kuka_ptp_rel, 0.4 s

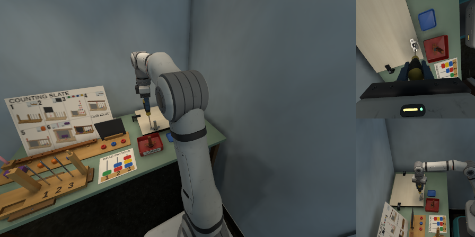R joints -2 18 76 1 87 -75, 588 23 198, 0 1 -100, -97 23 1, 31. Torso joints 227. Base. Camera 2 113 515, 74 -34 -58, -42 -91 0

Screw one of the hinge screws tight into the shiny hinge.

PTP_REL {A1 -0.31, A2 0.03, A3 -0.03, A4 -0.31, A5 -0.18, A6 48.99}
GRIP(0.1)
